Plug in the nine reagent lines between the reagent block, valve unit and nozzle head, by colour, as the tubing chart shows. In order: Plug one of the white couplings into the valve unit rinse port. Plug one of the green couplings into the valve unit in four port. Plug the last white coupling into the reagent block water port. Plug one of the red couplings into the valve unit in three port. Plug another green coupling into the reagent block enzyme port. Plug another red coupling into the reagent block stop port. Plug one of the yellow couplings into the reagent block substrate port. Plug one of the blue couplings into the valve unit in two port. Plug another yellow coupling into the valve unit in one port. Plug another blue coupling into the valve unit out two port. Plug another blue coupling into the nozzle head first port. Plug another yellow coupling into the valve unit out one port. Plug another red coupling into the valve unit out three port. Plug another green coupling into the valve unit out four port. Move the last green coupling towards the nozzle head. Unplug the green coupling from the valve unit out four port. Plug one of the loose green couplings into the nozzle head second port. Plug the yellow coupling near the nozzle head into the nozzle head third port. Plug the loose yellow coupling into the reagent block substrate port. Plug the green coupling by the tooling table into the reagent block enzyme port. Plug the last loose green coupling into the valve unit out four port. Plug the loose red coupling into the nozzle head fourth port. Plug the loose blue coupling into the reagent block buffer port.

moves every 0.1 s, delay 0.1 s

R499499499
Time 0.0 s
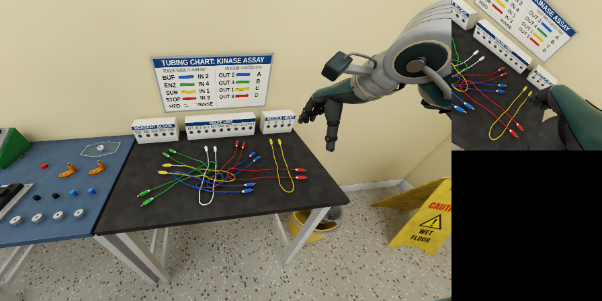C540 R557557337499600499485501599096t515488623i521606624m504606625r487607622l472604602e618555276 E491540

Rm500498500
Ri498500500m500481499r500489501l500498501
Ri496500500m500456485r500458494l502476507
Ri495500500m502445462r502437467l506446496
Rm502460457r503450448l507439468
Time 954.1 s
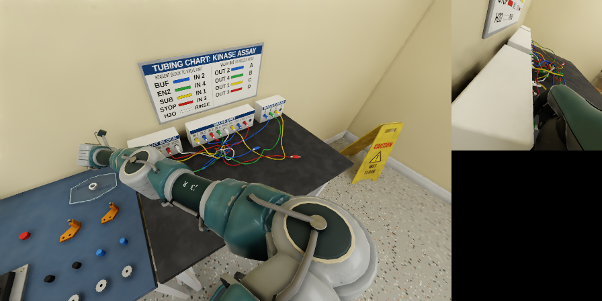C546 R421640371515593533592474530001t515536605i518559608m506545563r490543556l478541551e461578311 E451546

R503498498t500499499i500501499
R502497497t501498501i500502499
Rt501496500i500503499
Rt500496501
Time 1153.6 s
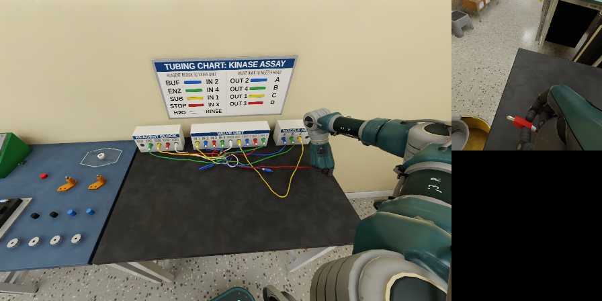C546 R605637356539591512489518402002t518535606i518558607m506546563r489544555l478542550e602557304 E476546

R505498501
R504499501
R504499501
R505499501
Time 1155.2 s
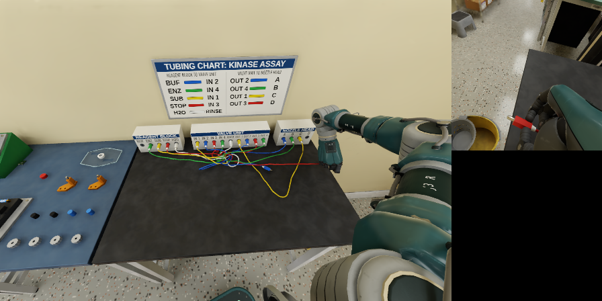C546 R613636360539591512489518402002t518535606i518558607m506546563r489544555l478542550e601557306 E476546

hold
hold
hold
R500499498
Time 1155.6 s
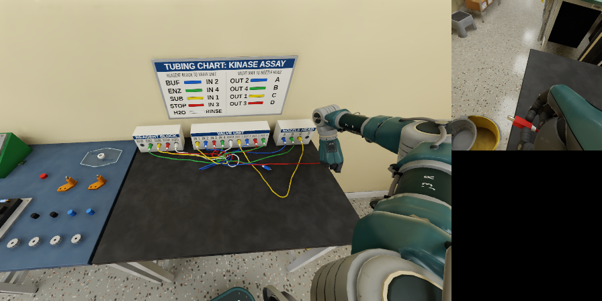C546 R614636360539591512489518402002t518535606i518558607m506546563r489544555l478542550e601557306 E476546

R500499497
hold
hold
hold
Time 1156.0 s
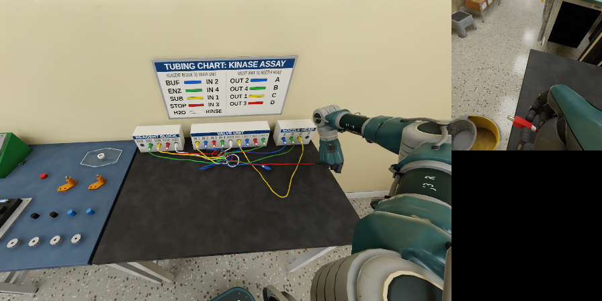C546 R614636360539591512489518402002t518535606i518558607m506546563r489544555l478542550e601557306 E476546

R498498502501492499500
R497498504502485499500
R495497505502481499500
R495497506503479499500t501507497
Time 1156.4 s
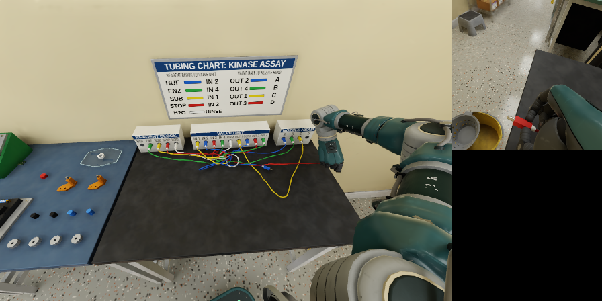C546 R613636362538591519503519402002t518535606i518558607m506546563r489544555l478542550e602557304 E476546

R495497507503478500500
R495498507503478500500t501509497i502491495
R495498507502479499500
R495497507503479500500
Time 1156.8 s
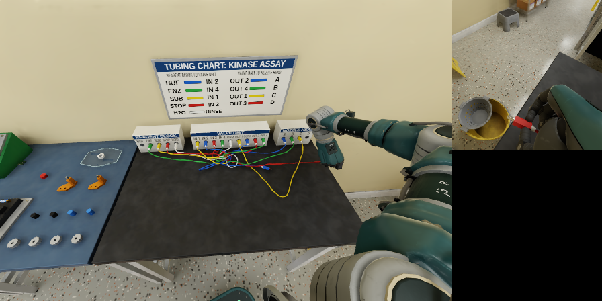C546 R611635366530589533534523409002t518535607i519558607m506546563r489544555l478542550e605556301 E476546

R495497507503479500500
R495497507503478500500
R495498507503478500500
R496498507502479501500
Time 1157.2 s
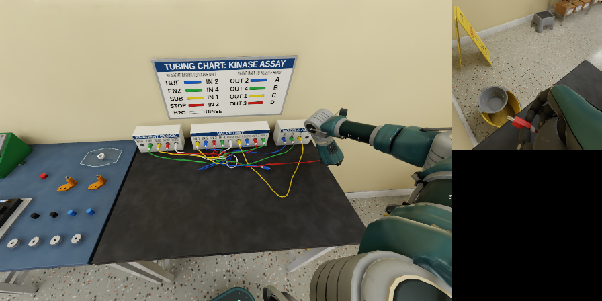C546 R609634370517588544561526425002t518535607i519558607m506546563r489544555l478542550e609557296 E476546

R496499508502479501500
R496500509502480501500
R497501509502481500500
R497502510502481500500
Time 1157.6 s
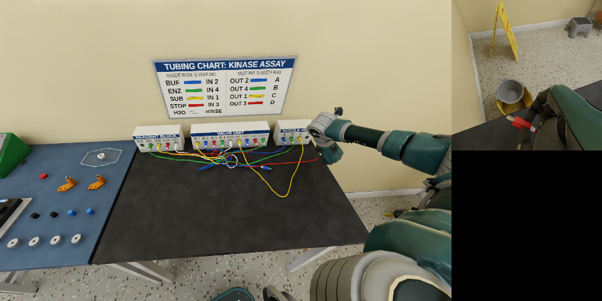C546 R607635375502587549580528447002t518535607i519558607m506546563r489544555l478542550e611557292 E476546

R497503510501481501500
R497503510501481501500
R497502510501481501500t501509495
R497503510501481501500
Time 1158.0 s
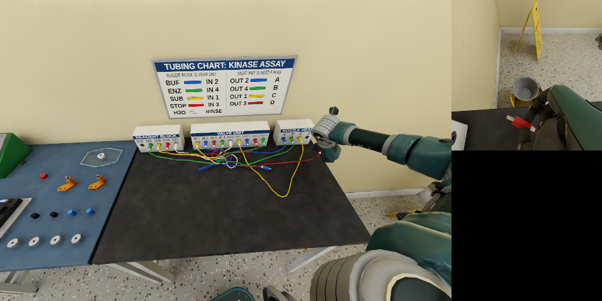C546 R605636380487586549591530472002t518535607i519558607m506546563r489544555l478542550e612557290 E476546

R497503510501482501500
R498503510501483500500t501510495i501490494m500499500
R497505513501486500500t502512494i502488493
R496508514501490501500t501509496i502491495
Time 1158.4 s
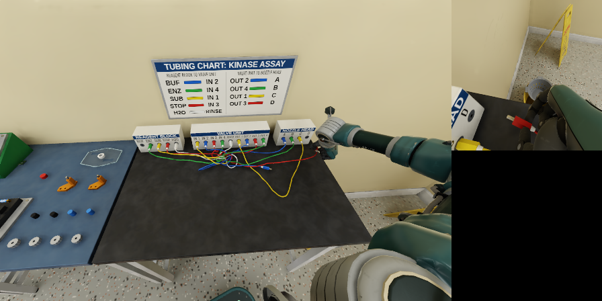C546 R604638385474586545595531497001t518535607i518558607m506545563r489544555l478542550e612558290 E476546

R496508513
R498506511t501510495i502490494
R498503508t501509495
R499501504i502491495
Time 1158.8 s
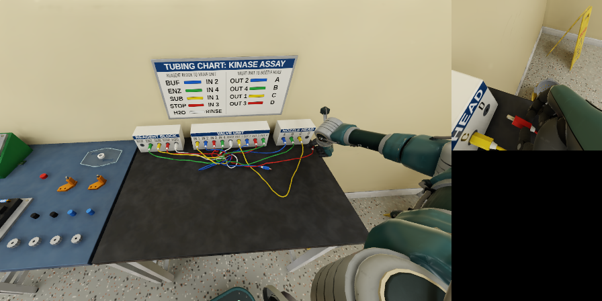C546 R603641390470585543595532503001t518535607i519558607m506545563r489544555l478542550e609558295 E476546

R499499502t501509496
hold
hold
hold
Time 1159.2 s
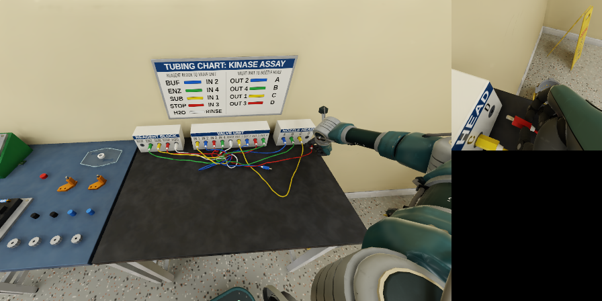C546 R602642392470585543595532503001t518535607i520558607m506545563r489544555l478542550e609558296 E476546

R500498503496499499500
R500497507492498499500
R499496510490498499500
R499496509490499499500
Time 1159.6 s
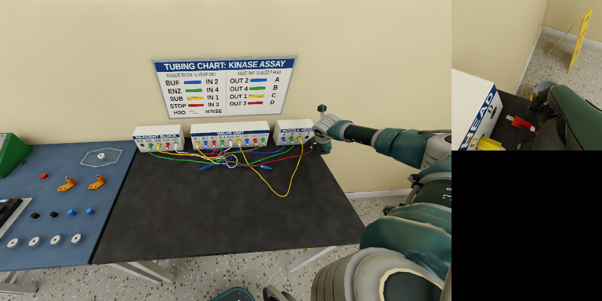C546 R603641394470588536595531502001t518535607i520558607m506545563r489544555l478542550e605558301 E476546

R499497507492499499500e485496520
R500498504495499500500e488496516
R500497503497500500500
R499498501
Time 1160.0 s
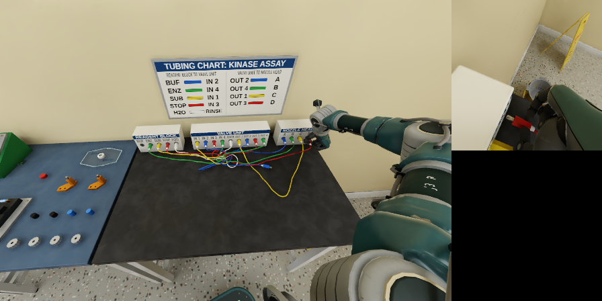C546 R603640396470592527595531500001t518535607i520558607m506545563r489544555l478542550e600556306 E476546

R499496500
R499494499
R499495499
R499498500
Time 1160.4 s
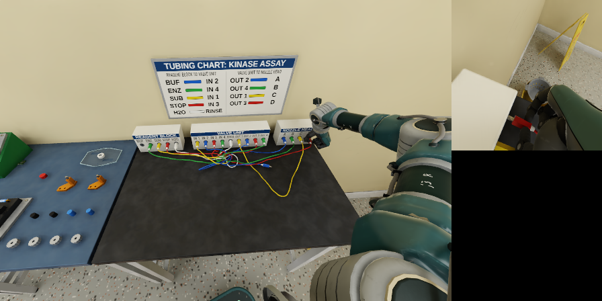C546 R602639397471592526595531499001t518535607i520558607m506545563r489544555l478542550e600556307 E476546

R499500501
R499501501t502510495i501489493
R499501500t502512494i501487492
Ri501488493
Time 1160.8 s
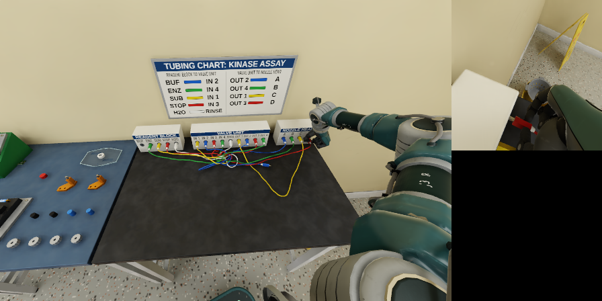C546 R602640398471592526595531499001t518535607i519558607m506545563r489544555l478542550e599556308 E476546

R500499499t502509495i500491494
Rt503512494i500489493
Rt503510495i501491494
Rt502512494i500489493
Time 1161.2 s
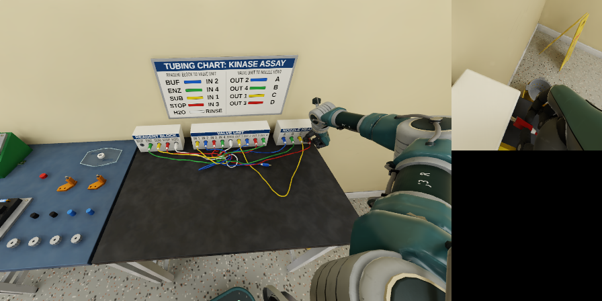C546 R603640398471592526595530499002t519534607i523558608m506545563r489544555l478542550e599556308 E476546

Rt502515492i498486490
Rt503513493i501489493
Rt504515492i503488492
Rt503512494i502490494
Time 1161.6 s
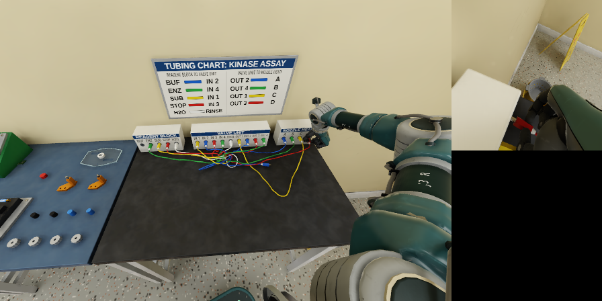C546 R602640398471592526595531499002t518534607i518557607m506545563r489544555l478542550e599556308 E476546

Rt503511494i502491494
Rt503514493i502489493
Rt503516492i503487492
Rt503518490i503485490
